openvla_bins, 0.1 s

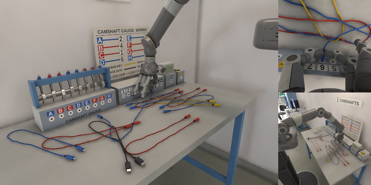R 64 -14 1119, 1 94 35, -69 26 -68, 0, tips 0 -15 160, 30 94 177, 0 8 160, -30 94 177. Base. Camera 1255, -4 -94 -33

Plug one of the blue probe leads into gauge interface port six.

128 128 127 128 128 128 0 128 128 128 128 128 128 128 128 128 128 128 128 128 128 128
